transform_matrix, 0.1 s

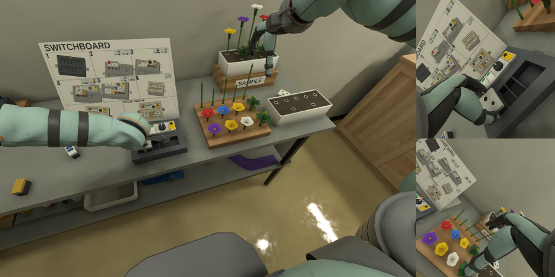R 487 -279 326, 0 0 -100, 100 0 0, 81, tips 13 -10 103, 18 89 104, 3 90 105. L 521 60 61, 0 9 -100, -100 0 0, 40, tips 12 -13 104, 17 -65 105, 3 -66 105. Base. Camera 138 -26 552, 56 -21 -80, -30 -95 4
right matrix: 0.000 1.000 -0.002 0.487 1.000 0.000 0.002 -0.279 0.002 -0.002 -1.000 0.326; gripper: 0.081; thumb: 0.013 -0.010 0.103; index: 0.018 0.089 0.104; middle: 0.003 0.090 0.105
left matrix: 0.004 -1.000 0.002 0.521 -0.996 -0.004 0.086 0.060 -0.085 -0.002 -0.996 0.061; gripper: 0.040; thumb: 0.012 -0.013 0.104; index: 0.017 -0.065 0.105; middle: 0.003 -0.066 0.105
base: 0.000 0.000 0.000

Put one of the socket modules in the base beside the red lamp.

right matrix: 0.000 1.000 -0.002 0.487 1.000 0.000 0.002 -0.278 0.002 -0.002 -1.000 0.326
left matrix: 0.003 -1.000 0.001 0.520 -0.999 -0.003 0.042 0.062 -0.042 -0.002 -0.999 0.056; gripper: 0.025; thumb: 0.015 -0.034 0.100; index: 0.017 -0.052 0.102; middle: 0.003 -0.058 0.103
